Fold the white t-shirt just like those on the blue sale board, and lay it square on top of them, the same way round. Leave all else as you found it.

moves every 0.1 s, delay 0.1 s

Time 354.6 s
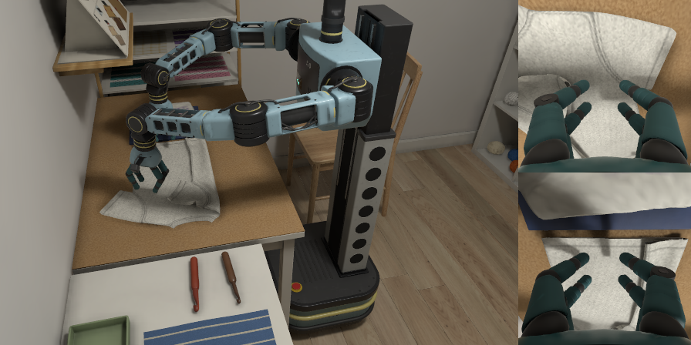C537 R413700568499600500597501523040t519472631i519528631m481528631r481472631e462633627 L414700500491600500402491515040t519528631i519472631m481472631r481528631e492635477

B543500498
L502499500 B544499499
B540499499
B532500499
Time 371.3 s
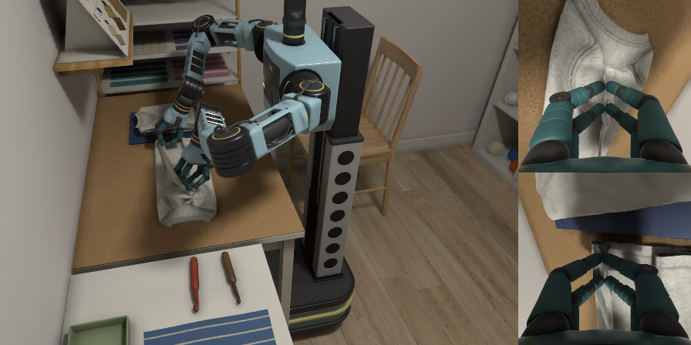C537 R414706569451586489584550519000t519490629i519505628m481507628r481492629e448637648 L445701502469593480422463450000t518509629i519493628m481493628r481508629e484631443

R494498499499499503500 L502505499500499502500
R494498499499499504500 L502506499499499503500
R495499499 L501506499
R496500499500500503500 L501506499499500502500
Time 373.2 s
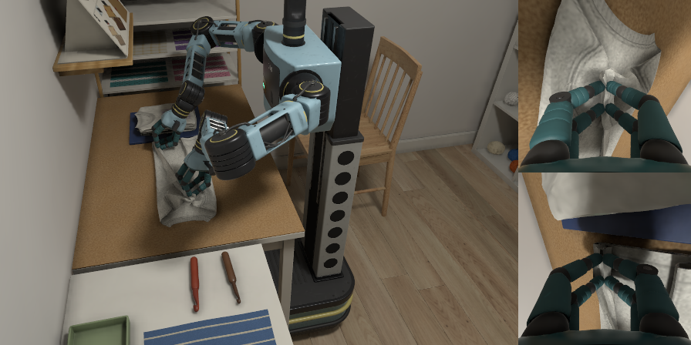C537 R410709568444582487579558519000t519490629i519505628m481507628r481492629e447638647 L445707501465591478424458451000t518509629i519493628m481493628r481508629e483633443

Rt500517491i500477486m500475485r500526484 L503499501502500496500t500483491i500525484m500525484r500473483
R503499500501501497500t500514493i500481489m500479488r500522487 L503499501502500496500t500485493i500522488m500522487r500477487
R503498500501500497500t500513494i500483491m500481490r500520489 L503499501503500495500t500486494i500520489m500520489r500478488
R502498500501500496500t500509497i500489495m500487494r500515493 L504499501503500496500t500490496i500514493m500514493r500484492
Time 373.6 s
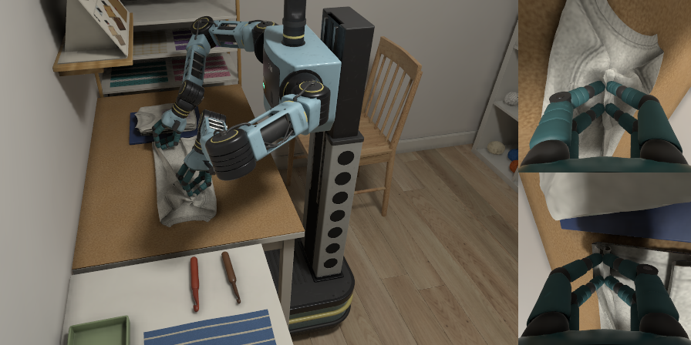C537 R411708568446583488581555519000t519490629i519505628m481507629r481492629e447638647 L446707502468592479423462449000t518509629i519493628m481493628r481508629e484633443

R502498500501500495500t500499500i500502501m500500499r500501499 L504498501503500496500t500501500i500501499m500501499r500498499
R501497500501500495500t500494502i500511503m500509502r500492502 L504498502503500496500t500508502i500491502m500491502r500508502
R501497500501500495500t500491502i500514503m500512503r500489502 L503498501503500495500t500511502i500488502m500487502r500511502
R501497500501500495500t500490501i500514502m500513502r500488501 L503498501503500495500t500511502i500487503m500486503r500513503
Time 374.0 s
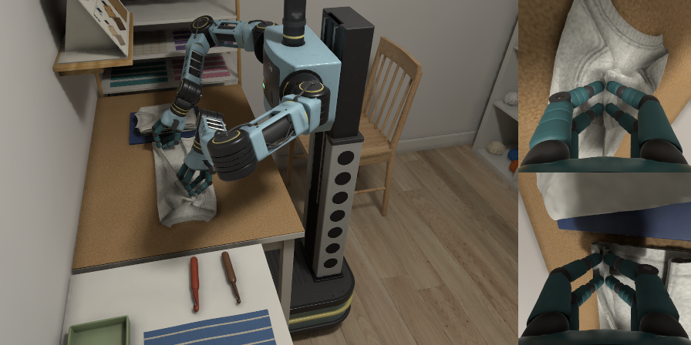C537 R411708568450586488583552519003t519488630i519508629m481509629r481491630e447637647 L447706502472594482421467448004t518511629i519491629m481491629r481509629e485633442

R501497500501500495500t500494500i500508501m500508501r500492501 L503497501503500495500m500491501r500509501
R500497500501500494500t500496500i500506500m500505500r500494500 L503497502503500496500t500504500i500494500
R500497500501500494500t500496500i500505500m500505500r500495500 L503497502503500496500t500504500i500495500m500496500r500505500
R500498500501500494500t500496500 L503497502503500496500
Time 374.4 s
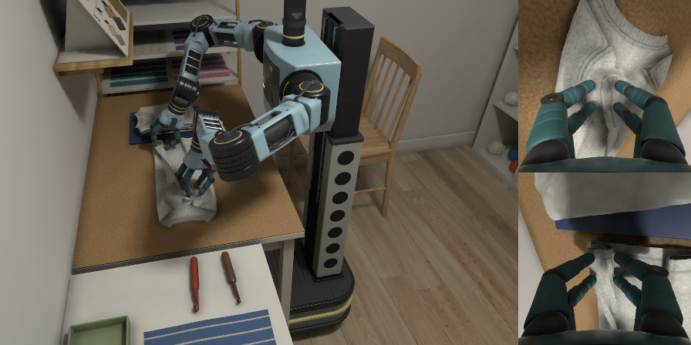C537 R411707568455588489586547520026t519479631i519521631m481521631r481479631e447636646 L448706503477596485420472447027t518522631i519479631m481479631r481521631e485633441

R500498500502500493500t500495500i500505500m500505500r500495500 L503497501503500496500t500504500i500495500m500495500r500505500
R500498500502500493500 L503497501503500496500
R500497499502500493500t500497500i500503500m500503500r500496500 L503498501503500496500t500503500i500496500m500496500r500503500
R500497500501500494500i500502500m500502500r500498500 L503498501502500496500i500498500r500502500
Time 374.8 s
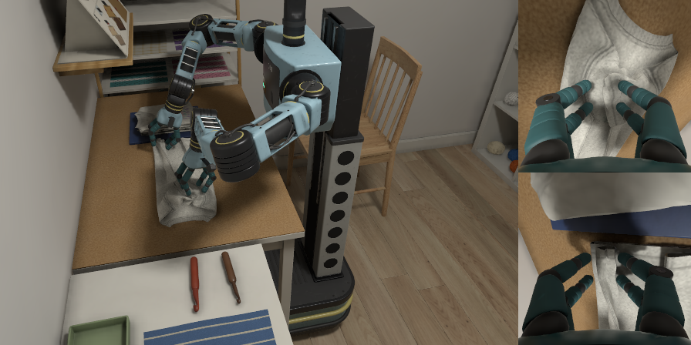C537 R411707568461592491589540521036t519474631i519526631m481526631r481474631e446635645 L449705503481597488419478446036t518526631i519474631m481474631r481526631e486633441

R500498500501500496500 L503499501502500497500
L502499501501500498500
hold
hold
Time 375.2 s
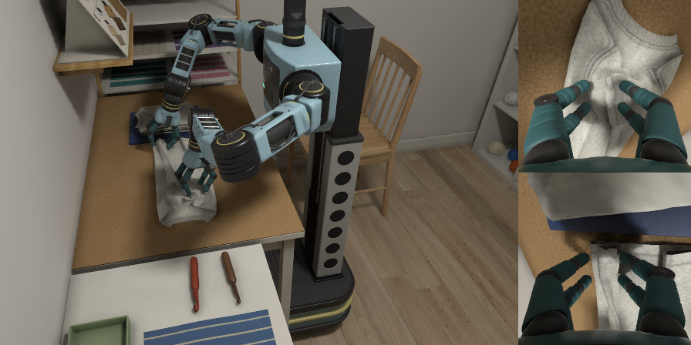C537 R411706568466594492591535521039t519472631i519528631m481528631r481472631e445635644 L449705503485598490418482446039t518528631i519472631m481472631r481528631e487633440

hold
R501499500500500498500
R501499500501500497500 L501499500501500499500
R500499500501500494500 L501499500502500498500
R499500500502500492500 L501499500502500496500
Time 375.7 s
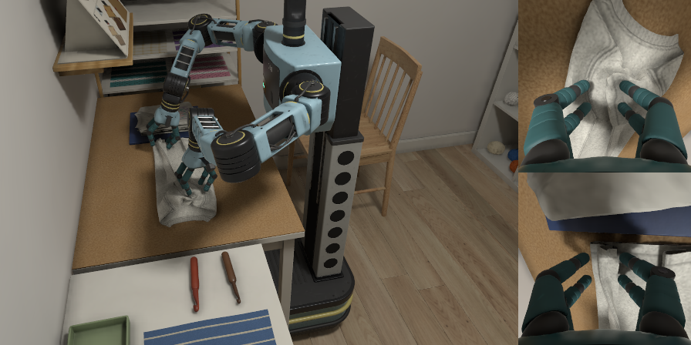C537 R411706568468594492592533521039t519472631i519528631m481528631r481472631e445635644 L449705504485598491418483446039t518528631i519472631m481472631r481528631e487633440

R499500500503500488500 L500500500503500495500
R499499499503500485500 L500500500504500494500
R499499499504500482500 L500500499505500492500
R499499499504500481500 L501500499506500491500
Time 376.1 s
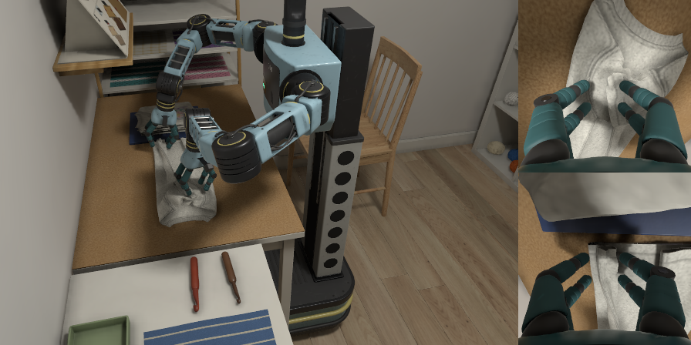C537 R410707568478597495595522522040t519472631i519528631m481528631r481472631e444634642 L449705504490599494417488446039t518528631i519472631m481472631r481528631e487633440

R498499499504500480500e490498480 L501500499506500491500
R499499499504499479500 L500499499506500491500
R499499499504499479500 L500499499505500492500
R500498499504500481500 L500499500505500492500
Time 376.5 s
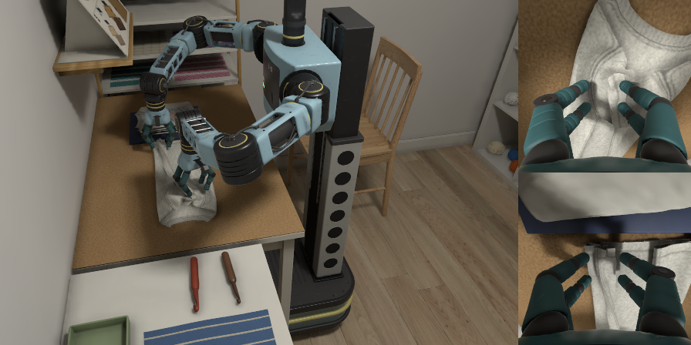C537 R410707568500600500597500523040t519472631i519528631m481528631r481472631e441634636 L450705504500600500416500445040t518528631i519472631m481472631r481528631e488633439

R501499500503500486500 L501499500504500494500
R503499501502500492500 L502499501503500496500
R506499502 L504499502
R509499502 L506500503501500499500
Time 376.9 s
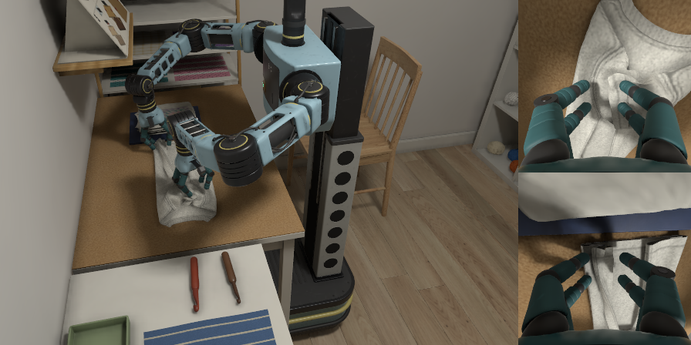C537 R410707568517598504596483522040t519472631i519528631m481528631r481472631e439635631 L450705503507600505417509445040t518528631i519472631m481472631r481528631e488634439

R512499502500500499500 L508500504501500499500
R515499503 L509500504
R517499504 L510500505
R518499504500500499500 L510499505500500499500
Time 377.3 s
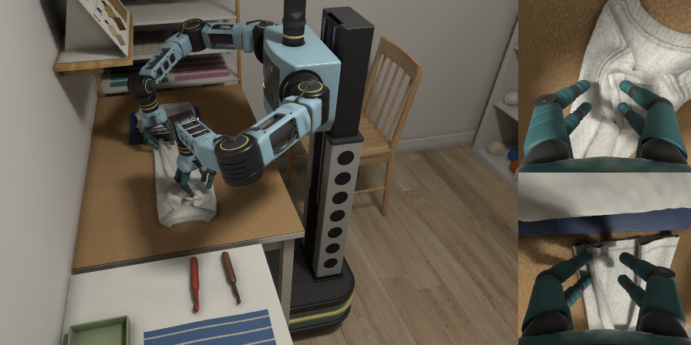C537 R414706568518598504596481523040t519472631i519528631m481528631r481472631e439635632 L451705505508599506417510445040t518528631i519472631m481472631r481528631e488634439

R519499504 L511499506e499497500
R520500505 L511499506501500499500
R520500505501500499500 L512500506501500499500
R521500505 L512500506501500499500
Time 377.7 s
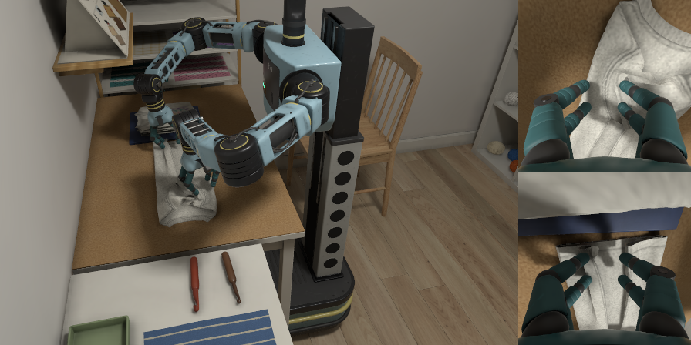C537 R419706570519598504596481523040t519472631i519528631m481528631r481472631e441635635 L454705506509599506417511445040t518528631i519472631m481472631r481528631e488634439

R520499505 L512500506
R519499504500500499500 L511499506501500499500
R518499504500500498500 L510499505501500498500
R517499503 L509499505
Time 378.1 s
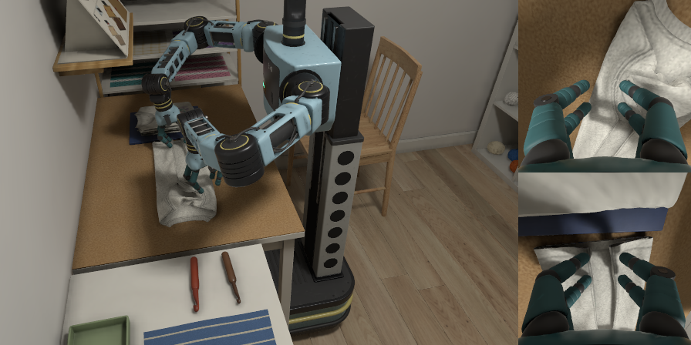C537 R425706571519598505595480522040t519472631i519528631m481528631r481472631e442635638 L458705508510599507417512446040t518528631i519472631m481472631r481528631e489634439

R515499503500500500500 L508499504
R513497503500500502500 L508497504500501500500
R511493503499500503500 L507494504500502500500
R510488502499500504500 L506490504
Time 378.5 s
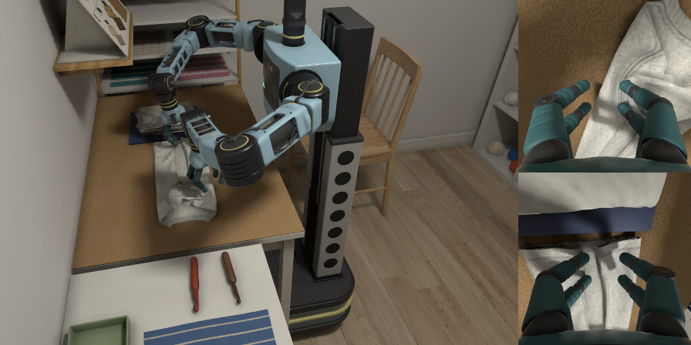C537 R430706572520598504595480522040t519472631i519528631m481528631r481472631e443635640 L460704510512599508417514446040t518528631i519472631m481472631r481528631e489634439

R509484502499500505500 L505486503500502500500
R508481502499500505500 L505484503501502500500
R507482502499500505500 L504485502
R505484501 L504487502
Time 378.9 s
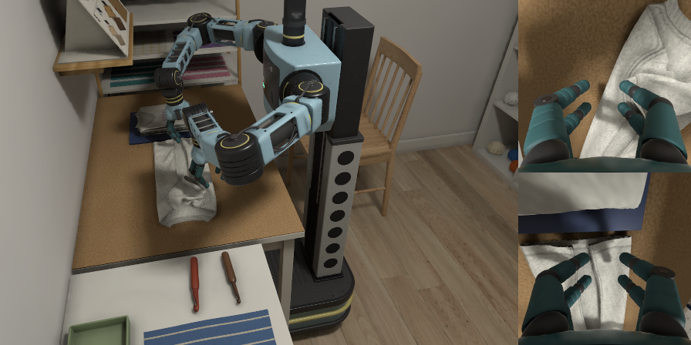C537 R432702573515599503596485523040t519472631i519528631m481528631r481472631e445633643 L462701511511599507416514448040t518528631i519472631m481472631r481528631e489633439

R504488500 L503490501500501500500
R503492500500500502500 L502493501
R502495500500500501500
hold
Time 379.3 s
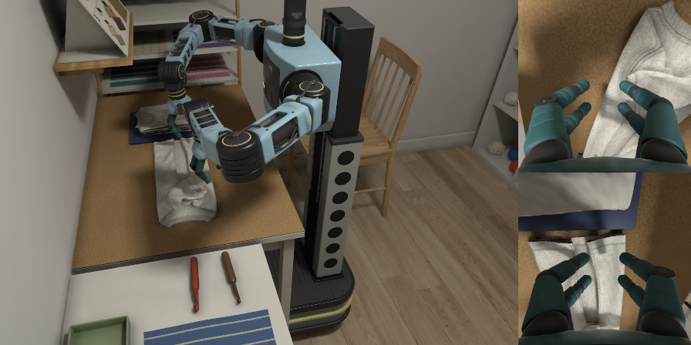C537 R433698573511599503597488523040t519472631i519528631m481528631r481472631e446631645 L463697511512599508415514449040t518528631i519472631m481472631r481528631e489632439

hold
hold
R501500500500501500500 L499499500500501500500
R501500499500502500500 L497499500500502500500
R502500498500503501500 L495499499500504501500
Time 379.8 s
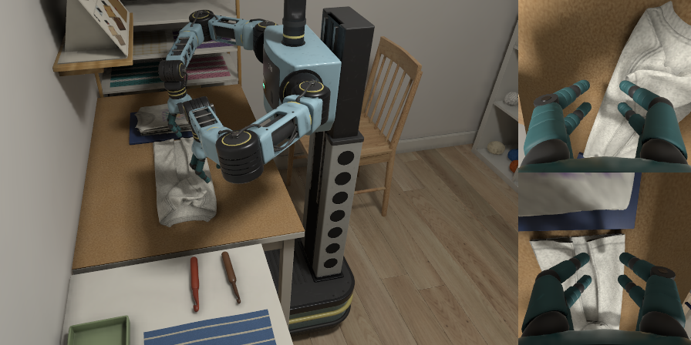C537 R434697573511599502597489523040t519472631i519528631m481528631r481472631e446631645 L462697511512599508415514449040t518528631i519472631m481472631r481528631e489631439

R502499497500504501500 L492498499500506501500
R502499495500506501500 L489498499500509502500
R502499494500508501500t500501500i500499500m500499500 L486497499500511502500i500501500m500501500r500499500
R502499492500511502500 L482497499500513502500
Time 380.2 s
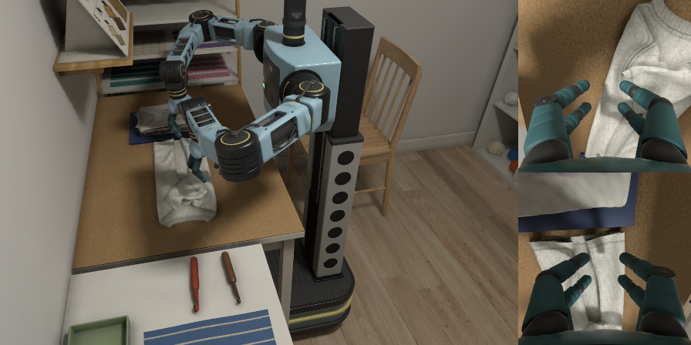C537 R434697572510599502598490519040t519472631i519528631m481528631r481472631e445631645 L460696511511599507412513454040t518528631i519472631m481472631r481528631e488631439

R503499491500513502500i500498500m500498500r500502500e495495493 L479497499499515503500t500499500i500502500r500498500
R504498489500514502500i500499500m500499500r500501500e494495492 L476497500499518503500i500501500r500499500
R504498488500516502500t500501500i500498500m500498500r500502500e494496491 L474496500499520504500i500502500m500502500r500498500
R504498487500517503500i500500499m500500499r500501500e494499490 L472496500500522504500i500501500m500501500r500500499
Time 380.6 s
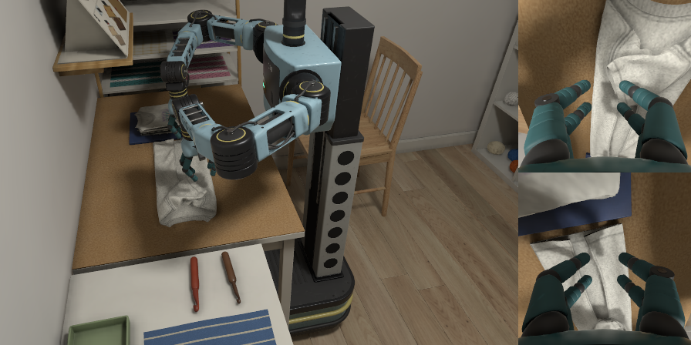C537 R434697570509600501599491506037t519473631i519527631m481527631r481473631e444630643 L454696510510599505406511468038t518527631i519473631m481473631r481527631e485631442

R503499486500518503500i500498500m500498500r500502500 L471496501500523504500t500499500i500502500m500501500r500498500
R504499486500518503500i500501500m500501500r500501500 L471497502500523504500i500499500r500501500
R503499486500519503500t500501500i500499500m500499500r500502500 L472497503500523504500t500499500i500502500m500502500r500499500
R503499486500519503500i500500501m500500501r500499500 L473497503500524505500i500499500m500501500r500501500
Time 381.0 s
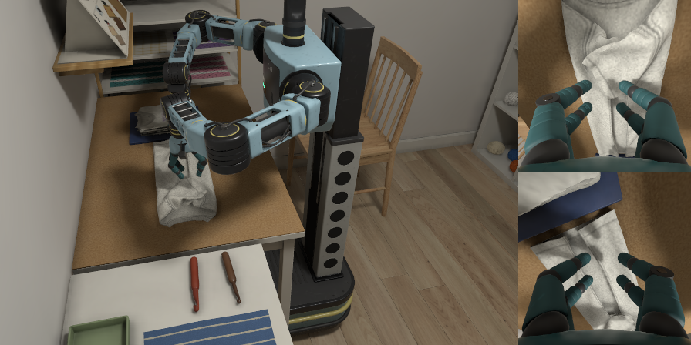C537 R435697565506600500599494487036t519474631i519526631m481526631r481475631e443630640 L444695510508600503401508492036t518526631i519475631m481474631r481526631e481630445

R503499486500519503500i500499500m500499500r500502500 L474498504500524505500t500499500i500502500m500501500r500498500e489496513
R504499486500519503500r500499500 L475498504499524505500i500499500r500499500
R503499486500519503500 L476499504499523504500i500499500
R503499486500518503500r500499500 L476499504500524504500i500499500
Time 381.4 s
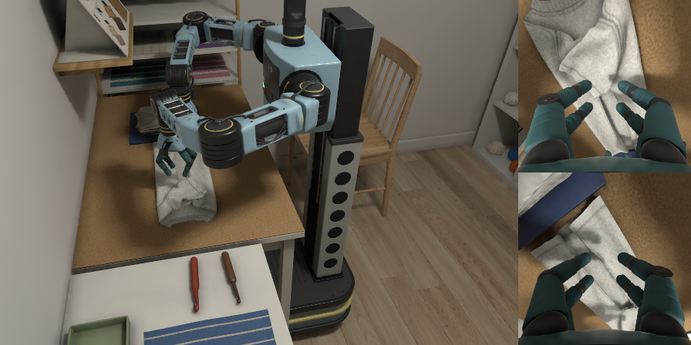C537 R436697561503600500594497467034t519475631i519525631m481525631r481475631e441630637 L436694511504600501402504517034t518525631i519475631m481475631r481525631e478629449

R503499487500518502500 L477499504500524503500
R503499486500518501500 L478499506501524502500
R502500487500518501500 L479500508501524501500
R502500486500518501500 L481500512501524501500
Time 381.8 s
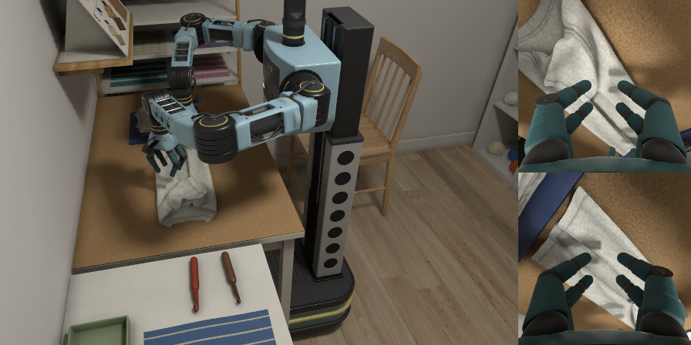C537 R436696557500600500586500449034t519475631i519525631m481525631r481475631e439630633 L428694513501600500409501542035t518525631i519474631m481475631r481525631e475629453

R502500487499518501500 L481501514501524500500
R503500487499518501500 L482501517500524500500
R502500487499518501500 L483501519500524500500
R502500486499517501500 L484502521501525500500
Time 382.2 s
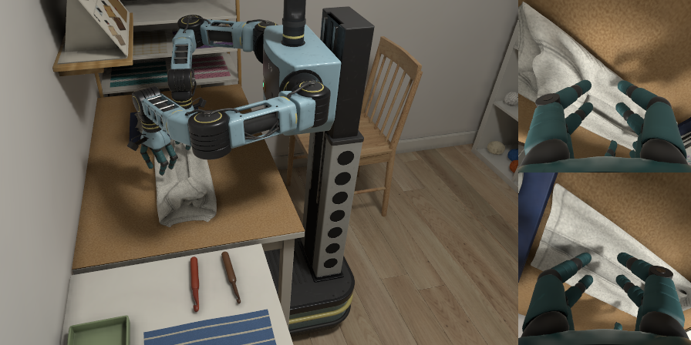C537 R437697553499600500574500433034t519475631i519525631m481525631r481475631e438630628 L421694517502600501423501564035t518525631i519474631m481475631r481525631e471630459

R502500486499517501500 L485502523501525500500
R502500486499517501500 L486502524501524500500
R502500487499517501500 L487502525501523501500
R502500488499516501500 L489502525501521501500
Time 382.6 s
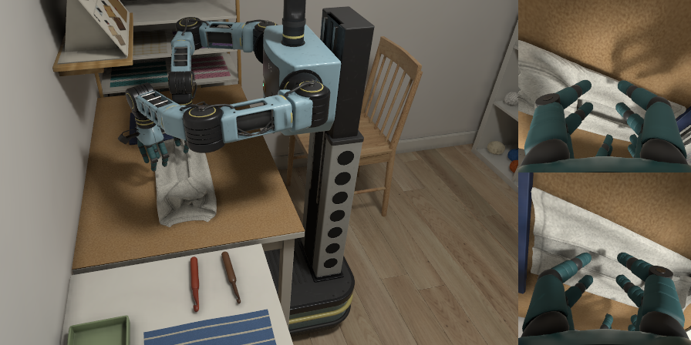C537 R437697548498600499560501420034t519475631i519525631m481525631r481475631e437631624 L416695523503600501443501582035t518525631i519474631m481475631r481525631e467631467

R502500490500515501500 L491503523501520501500
R502499491500513501500 L493503521501517500500
R501499492500511500500 L494503518501515500500
R501500493499509500500 L495502515500512500500
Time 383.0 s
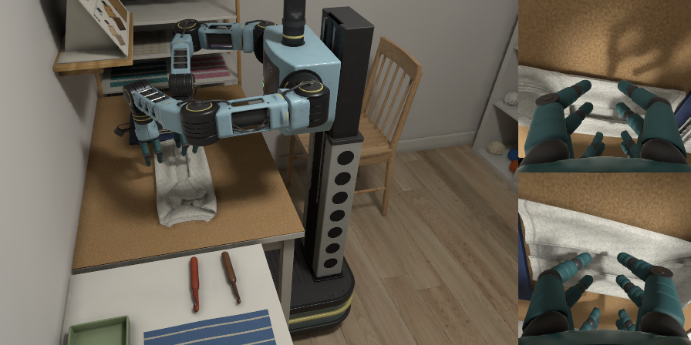C537 R437697545497600499546501411034t519475631i519525631m481525631r481475631e436632621 L413696531503600501463500593035t518525631i519474631m481475631r481525631e464632476

R501500494499507500500 L497501512500510501500
L498501509500507501500
R501500497500504501500 L499500506500505501500
L500500504500503500500
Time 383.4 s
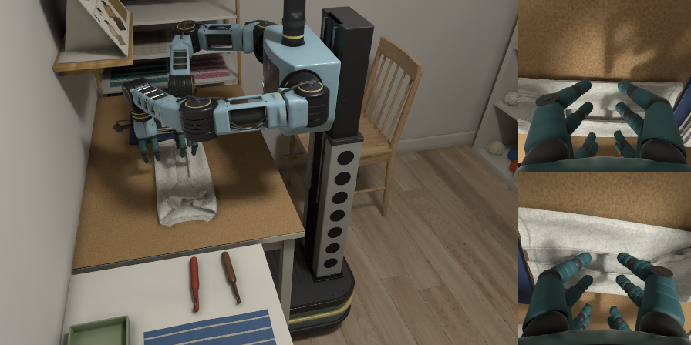C537 R437697543497600499538500408034t519475631i519525631m481525631r481475631e436632619 L411697535504600501474500597035t518525631i519474631m481475631r481525631e463633481

hold
hold
hold
hold
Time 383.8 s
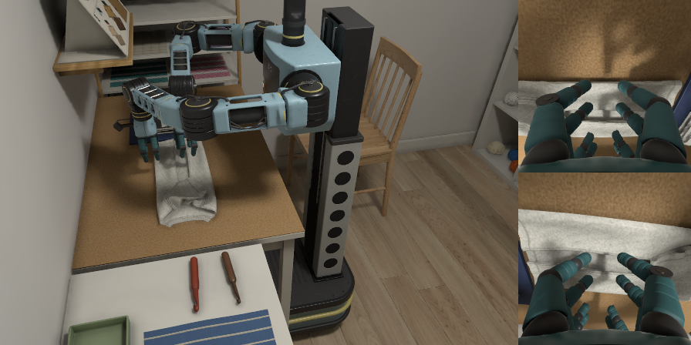C537 R437697542496600499536501407034t519475631i519525631m481525631r481475631e436632618 L411697536504600501477500597035t518525631i519474631m481475631r481525631e463633482

B499496500
B496485500
B493470500
B490457499
B488449499
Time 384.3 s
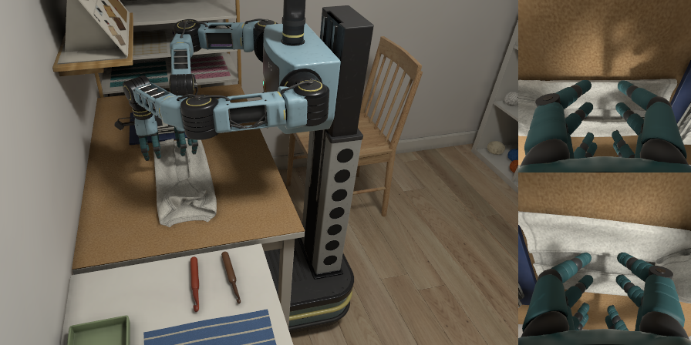C537 R438697547496600500536501407034t519475631i519525631m481525631r481475631e436632625 L411697541504600501477500597035t518525631i519474631m481475631r481525631e463633488

B488448499
B489455499
B492467499
B496483500
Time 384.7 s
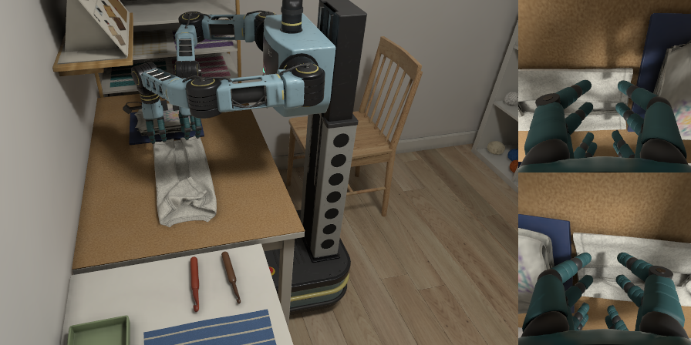C537 R437697571496600499536500407034t519475631i519525631m481525631r481475631e436632646 L411697565504600500477501597035t518525631i519474631m481475631r481525631e463633510

hold
hold
hold
hold
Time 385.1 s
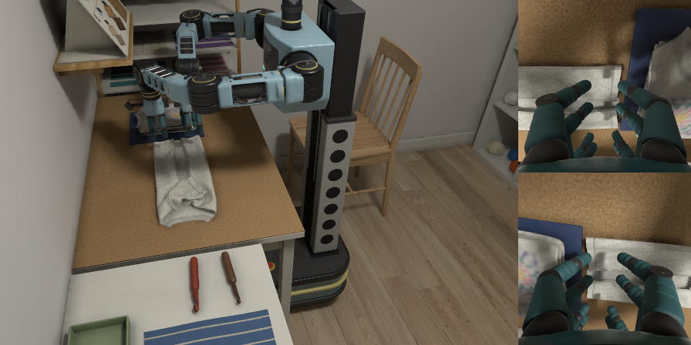C537 R437697574496600499536501407034t519475631i519525631m481525631r481475631e436632650 L411697568504600501477500597035t518525631i519474631m481475631r481525631e463633514

hold
hold
hold
R501501499 L501501499
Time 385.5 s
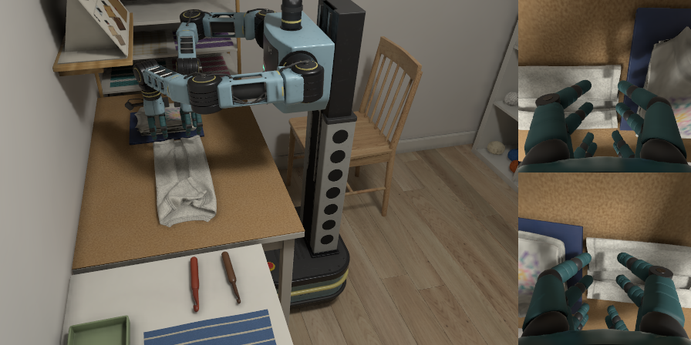C537 R438697575496600499536500407034t519475631i519525631m481525631r481475631e436632651 L411697569504600500477500597035t518525631i519474631m481475631r481525631e463633514

R501502500 L501502499
R501505500 L501505500
R501508501 L501508500
R501511500 L501511499
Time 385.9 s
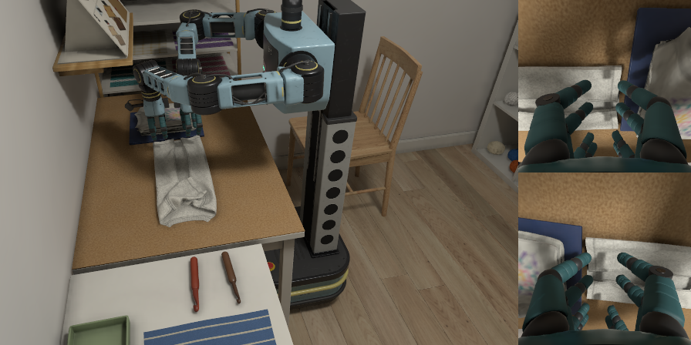C537 R437698575496600499536501407034t519475631i519525631m481525631r481475631e436632651 L411698568504600501477500597035t518525631i519474631m481475631r481525631e463633514

R501513500 L501512499
R500513500 L501513499
R500513500500500500500 L501513499500500501500
R501513501 L501514499
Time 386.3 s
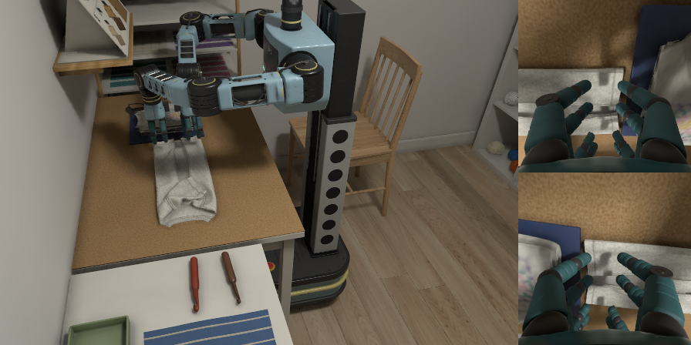C537 R437702575496600499536501407034t519475631i519525631m481525631r481475631e436634650 L411701568504600501477500597035t518525631i519474631m481475631r481525631e463635515

R501514501500500499500 L501514499
R501513501 L501513499
R500512500 L501512499
R501509500 L501509499
